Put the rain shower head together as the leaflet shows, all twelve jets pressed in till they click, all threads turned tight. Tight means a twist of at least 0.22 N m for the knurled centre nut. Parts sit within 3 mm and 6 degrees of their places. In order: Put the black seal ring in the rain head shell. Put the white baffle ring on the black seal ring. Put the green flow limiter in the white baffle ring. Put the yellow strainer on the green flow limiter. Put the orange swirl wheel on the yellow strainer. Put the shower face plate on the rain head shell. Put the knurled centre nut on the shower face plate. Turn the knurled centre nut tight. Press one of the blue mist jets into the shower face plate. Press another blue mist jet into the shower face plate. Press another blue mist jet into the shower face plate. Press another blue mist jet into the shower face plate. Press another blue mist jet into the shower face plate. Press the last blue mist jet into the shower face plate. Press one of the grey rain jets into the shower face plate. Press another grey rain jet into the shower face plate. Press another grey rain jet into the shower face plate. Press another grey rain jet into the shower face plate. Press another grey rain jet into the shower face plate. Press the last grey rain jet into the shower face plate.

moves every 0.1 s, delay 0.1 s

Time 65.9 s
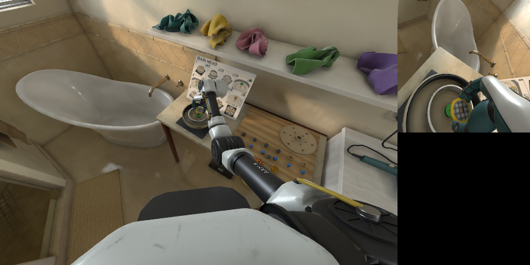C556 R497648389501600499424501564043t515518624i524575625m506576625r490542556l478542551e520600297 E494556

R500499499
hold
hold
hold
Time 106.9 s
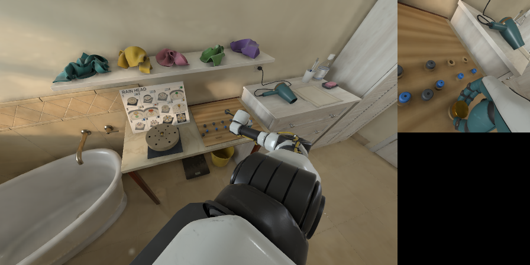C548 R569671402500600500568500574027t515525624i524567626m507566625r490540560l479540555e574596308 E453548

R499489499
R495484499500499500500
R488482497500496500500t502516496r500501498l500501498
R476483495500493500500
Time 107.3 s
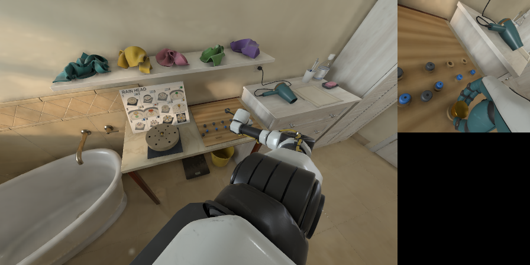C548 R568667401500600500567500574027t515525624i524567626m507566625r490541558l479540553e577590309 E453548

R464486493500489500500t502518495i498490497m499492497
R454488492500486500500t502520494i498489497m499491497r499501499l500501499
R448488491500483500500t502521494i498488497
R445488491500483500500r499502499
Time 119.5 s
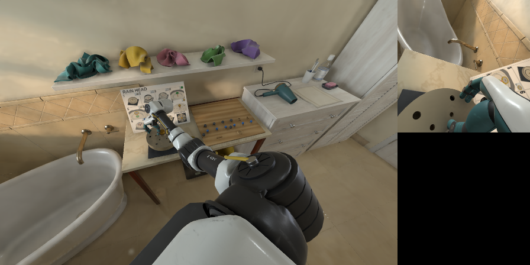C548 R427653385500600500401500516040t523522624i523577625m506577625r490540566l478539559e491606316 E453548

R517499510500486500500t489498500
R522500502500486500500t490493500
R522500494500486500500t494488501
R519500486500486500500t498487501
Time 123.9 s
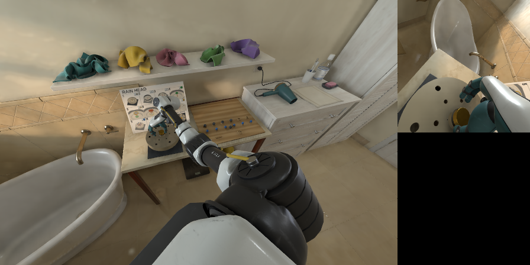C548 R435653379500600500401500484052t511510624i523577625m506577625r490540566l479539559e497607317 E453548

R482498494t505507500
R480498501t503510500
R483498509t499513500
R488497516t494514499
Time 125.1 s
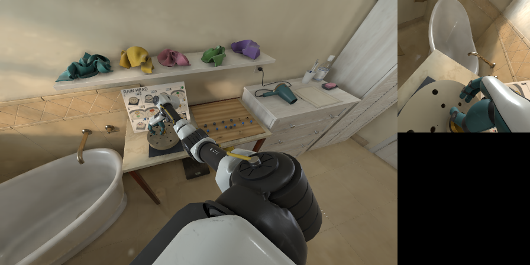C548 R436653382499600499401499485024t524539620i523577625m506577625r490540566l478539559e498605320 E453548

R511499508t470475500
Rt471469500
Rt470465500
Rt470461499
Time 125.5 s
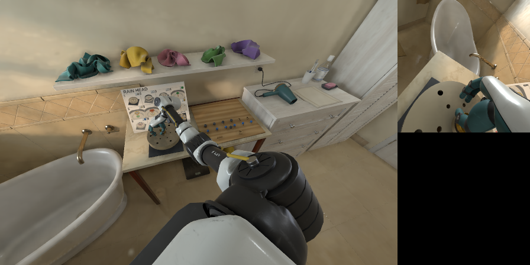C548 R437653381499600498401499484025t519537620i523577625m506577625r490540566l479539559e498606320 E453548

Rt470458497
Rt472469492
Rt508503501
R499497498t522502505i500496500m500495500
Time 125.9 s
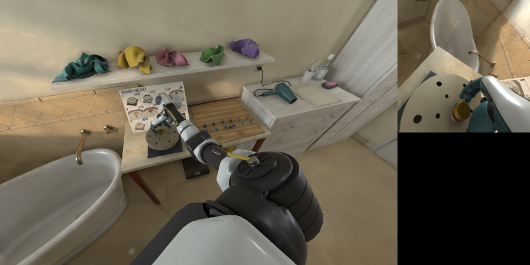C548 R438653383500600499401500484065t493497619i523577625m506577625r490540566l479539559e497604319 E453548

R500496497t522504505
R503497499t512502502i501496500m500495500
R504498501t505505501i501496500m500495500
Rt501507500i500496500m500495500
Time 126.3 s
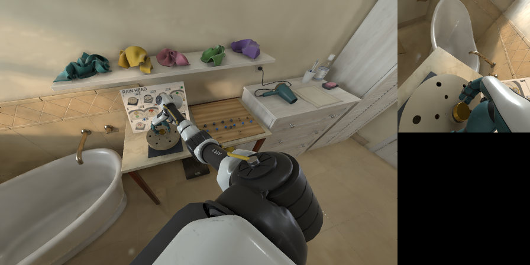C548 R439653384500600500401500484053t515503624i524572625m506571625r490540566l479539559e498604320 E453548

Rt500507500i500496500m500495500
R500499499500507500500t500507500i500496500m501500500
R500499498500524500500t500507500i500496500
R501499498500539500500t500507500i500495500m500501500
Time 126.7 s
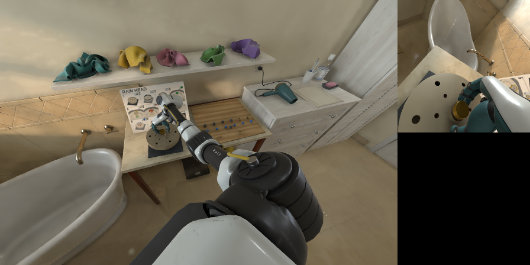C548 R439653384500600499400500498041t515512624i524568625m507569625r490540566l478539559e501608317 E453548

R501498498500547500500t500506500i500501500
R501498498501551500500t500506500
R500498499501553499500t500506501
R499499499500555499500t500505500
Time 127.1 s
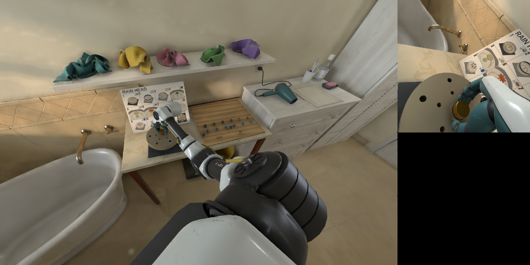C548 R439653384500600500422500563035t515520624i524570626m506571626r490540566l478539559e502619305 E453548

R499498499500544500500t500506500
R500498498501523500500t500506500
Rt500505500
Rt501505499i499497500m500496499
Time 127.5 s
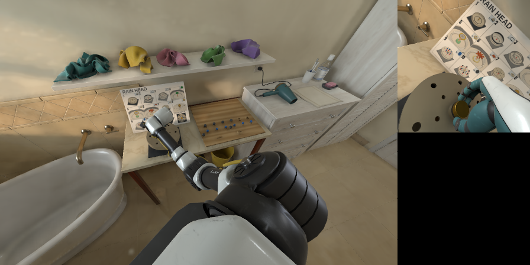C548 R440653384499600500453500588030t515525625i524569625m506570626r490540566l478539559e497621299 E453548

Rt501517495i498490498m500490497r500500498l500500498
R499499499500504500500t502528490i498485495m500485494r500500497l501500497
R500499499500523500500t503531488i498483494m499484493r500500497
R500499498500543500500t503532488i498483495m499484494r500500497l501501497
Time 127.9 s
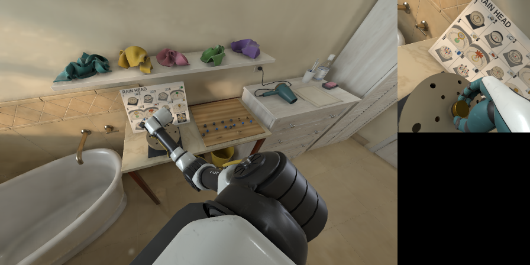C548 R439653384499600500464500593025t515527624i524567625m506567625r490540563l479539557e494621298 E453548

R500498498500555499500r500500497
R500498499500554499500r500500497l500500498
R500498499501536499500r500500497l500500498
hold
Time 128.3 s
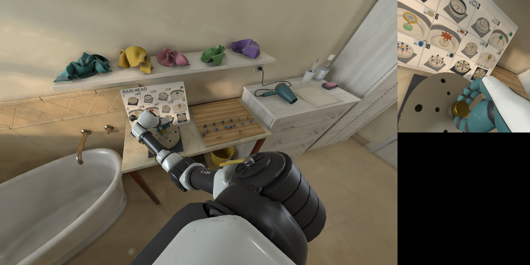C548 R440653384500600500530500595025t512527624i525566625m506567625r490540560l479540554e482614297 E453548

R501498499500503500500t507531488r500501497l500501498
hold
R501498499
R501498499500508500500r500501499l500501499
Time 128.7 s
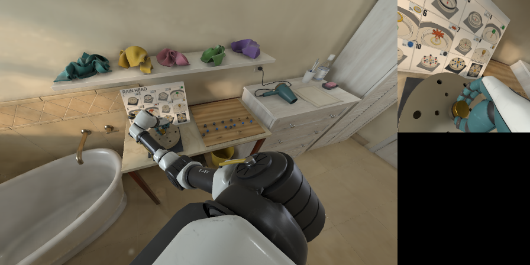C548 R439653384500600500532500595025t514527624i525566625m506567625r490541557l478541552e481614297 E453548

R501498499500525500500
R500498499500535500500
R500498499500536500500t506532487r499501499
R500498499500533500500
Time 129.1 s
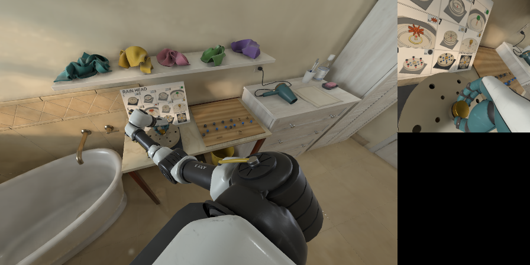C548 R440653384500600500567500574025t513527624i525566625m506567625r490542556l478542551e474604303 E453548

R501498499500521500500
R501498498500509500500
Rt511532488r500501500
hold
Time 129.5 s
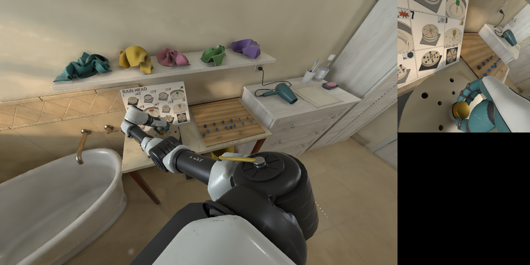C548 R440653384500600500580500560024t510527624i525565625m506567625r490543556l478542551e470597306 E453548

Rt513532487
R502498498t507519495i498492498m500491497
Rt500502500i500499500m500499500
R503497498t500498500i500502500m500502500r500499500
Rt500497500i500504500m500504500
Rt501493500i500508500m500509500r500499502l500499501
R500498499t503494500i499508500m500506500
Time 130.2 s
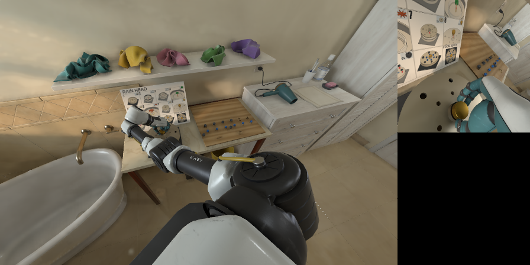C548 R440653384500600500580500560032t510522624i525568625m506570625r490542556l478542551e470597306 E453548

R499498499500494500500t504496500i499505500r500499506l501498505
R499498499500482500500t503500500i499501500r500499504l501499504
R500499498500472500500t502501500
R501498498500467500500r500500502l500500502
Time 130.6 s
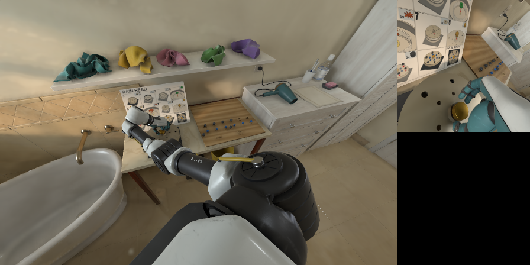C548 R440653384500600500569500572042t514518624i524575625m506575625r490541562l479540556e474605302 E453548

R501498498500459500500t501501500i499500500
R500498498500450500500r500500502l500500502
R500498499501444500500r500500502
R501498499501442501500r500500502l500500502
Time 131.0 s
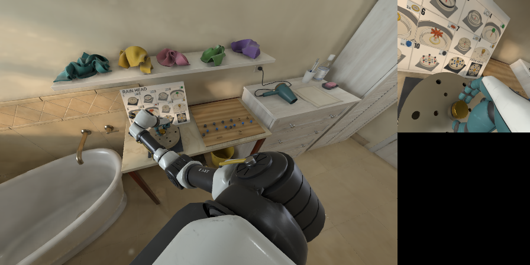C548 R440653384500600499514501599041t515519624i524574625m506575625r490541564l478539558e487618297 E453548

R501498499500442501500r500500502
R500498499500442501500l501500501
R499498499500444501500
R499498499500445500500
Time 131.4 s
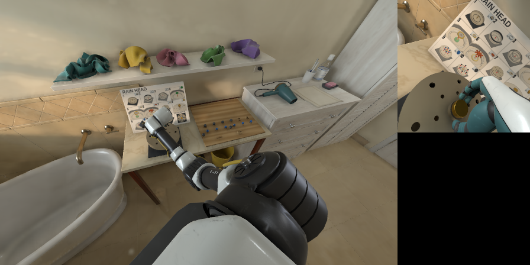C548 R440653385500600500438500578041t515519624i523574625m506575625r490541566l479539559e500620303 E453548

R500497499500446500500
R500497499499447501500
R500497498499460501500
R500497499499480502500
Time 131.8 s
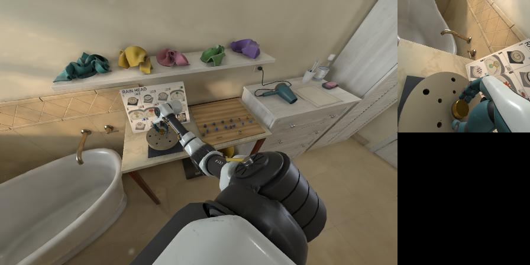C548 R440653384501600501401501515041t515519624i523574625m506575625r490541566l479539559e502611315 E453548

hold
hold
hold
Rt500505500i500495500m500495500
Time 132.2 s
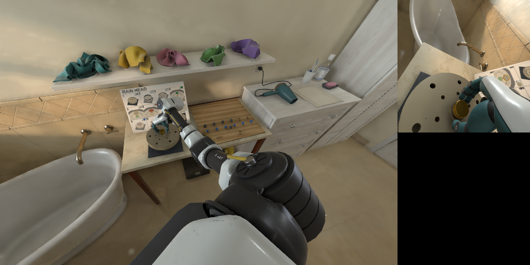C548 R440653384499600500400499505041t515519624i523574625m506575625r490541566l479539559e502610316 E453548

R500499498
R500499498500500499500t500505500i500495500m500495500
Rt500504500i500495500m500495500
Rt500504500i501500500m500499500
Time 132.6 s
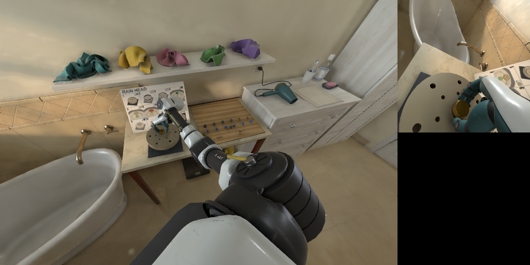C548 R440653384500600500400500505031t515524624i524570626m506570626r490541566l479539559e502610316 E453548

R501499498500504500500t500501500i500499500m500499500
R501499499500521500500t501512497i499493498m500494497r500500499l500500499
R500499498500538500500t502523492i498486496m500487495r500500497l500500497
R500498498500533500500t504530488i498482494m499483493
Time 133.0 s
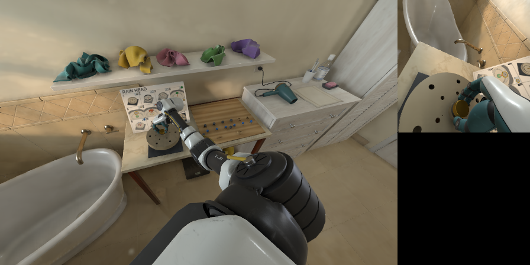C548 R440653384500600499403500524027t514527624i524569625m506569625r490541565l479539559e504615311 E453548

R500497499501516500500t506529489r500500497l501500497
R500497500501504500500t509529489m499482493r500500497
Rt511529489l501501498
Rr500500497l500500498
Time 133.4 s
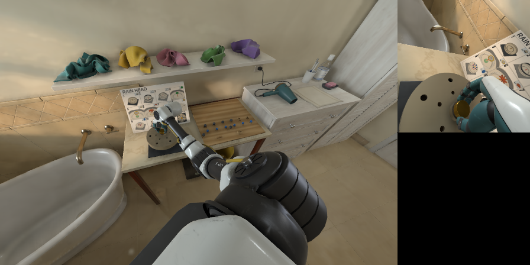C548 R440653384499600500411500545024t510528623i525566625m506568625r490540561l479540555e504617309 E453548

R501497500500508500500
R501498500500528499500t512530488r500501497l500500498
R501497500500540499500
R501497500501529500500
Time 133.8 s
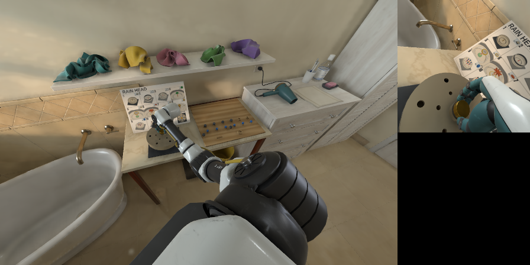C548 R439653384500600499428500569023t507529623i526565625m506568625r490541558l479540553e501620303 E453548

Rt518530488i495485495r500501498l500501499
hold
Rt522530488l500501499
Rm499485494r499501499l500501499
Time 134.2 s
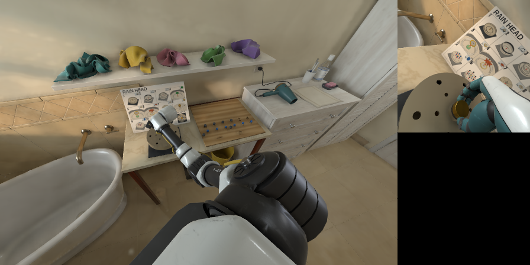C548 R440653385499600500435500576023t511528623i525567625m506565624r490542556l478541552e500621302 E453548

Ri495481494m500488496
R498497497
R497497496
hold
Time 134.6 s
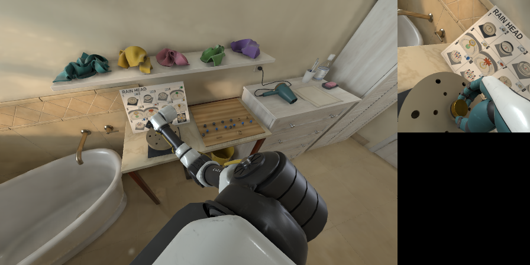C548 R440653384500600500435500576023t512528624i524568625m506565625r490543556l478542551e500621301 E453548

hold
R498498496500519500500
R497498496500534500500t516530487
R497497496500528500500
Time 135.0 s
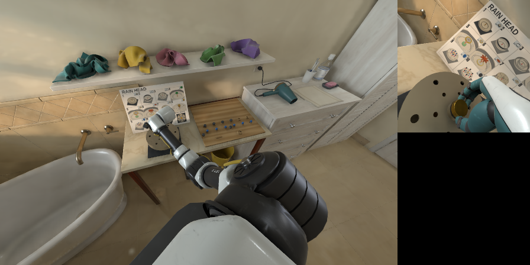C548 R440653384500600500454500589023t511529623i524568625m506565625r490543556l478542551e496621298 E453548

R497497496500512500500
Rt521531487m499488494
hold
hold
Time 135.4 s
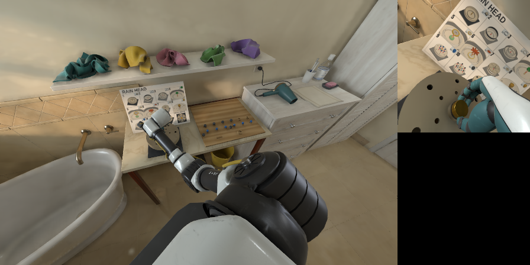C548 R440653384500600501462499593023t509529623i524568625m505565624r490543556l478542551e494621297 E453548

R498497497499513500500
R498497497499523500500
R498497497500520500500
Ri497479493m500491497
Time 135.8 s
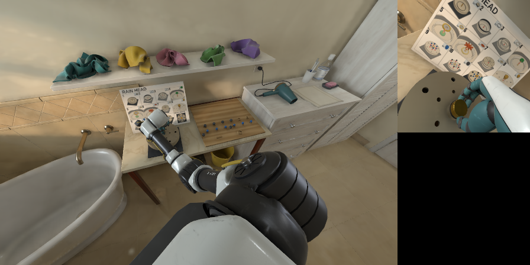C548 R440653384500600500481500598020t511530623i523568626m505561622r490543556l478542551e491620296 E453548

R494497496m501495499
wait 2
Rt511515496i498489497m500497499
Rt499500500i499500500m499500500
Rt500498500i500502500m499502500
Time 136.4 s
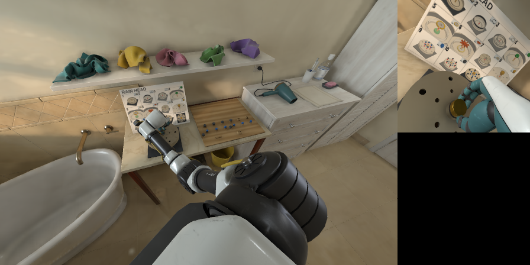C548 R440653384501600501483499599020t510530623i524569626m506561623r490543556l478542551e490620296 E453548

R495497497t502496500i500504500m500504500
Rt504493500i500505499m501507500r500499502l500499501
Rt506493501m501508501r501497503l501497503
Ri500499500m502506501r500498506l500499504
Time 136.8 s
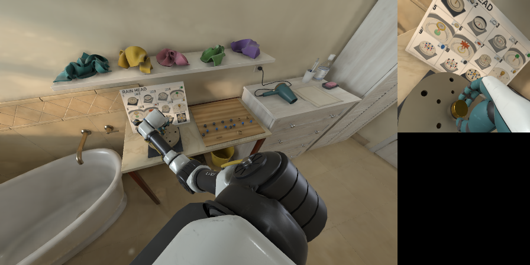C548 R439652384500600500484500599033t511524623i523574625m505569624r490542557l478541552e490620296 E453548

Rt502499500r500499504l500499503
Rt501501500m501500500r500500503l500501504
Rm500499500r500500502l501499504
R500498498r500500502l501499504
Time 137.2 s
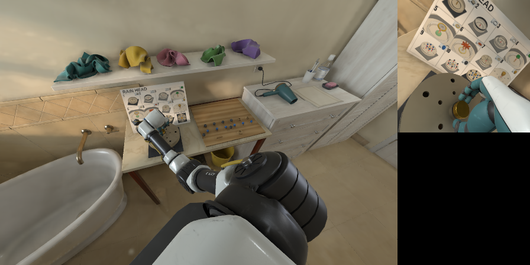C548 R439653384500600500484500599036t515521624i523572625m507573625r490540562l478540557e490620296 E453548

R500497498r500500502
R500492498r500500502
R501484499r500500502
R508481501
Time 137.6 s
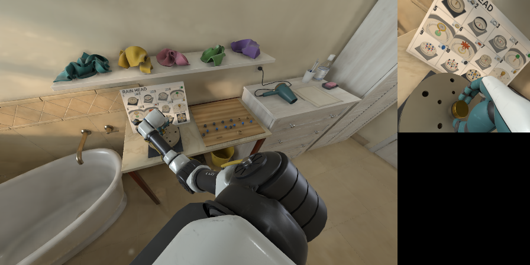C548 R440651384500600500484500599036t515522624i523572625m506572625r490540565l479539560e490620296 E453548

R522485505
R537494508
R547502511
R551507512
